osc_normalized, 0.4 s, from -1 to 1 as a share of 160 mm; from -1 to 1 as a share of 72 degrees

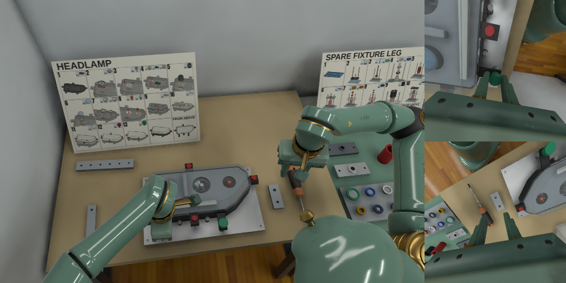R 429 -162 174, 1 0 -100, 55 84 1, 36. L 485 191 67, 0 1 -100, -91 40 1, 25. Base. Camera 184 248 902, 49 -30 -82, -48 -88 4

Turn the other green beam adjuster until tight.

[0.000, 0.000, 0.000, 0.000, 0.000, 0.000, 0.34, -0.001, -0.005, -0.002, 0.000, 0.001, -0.002, 0.34, 0.000, 0.000, 0.000]
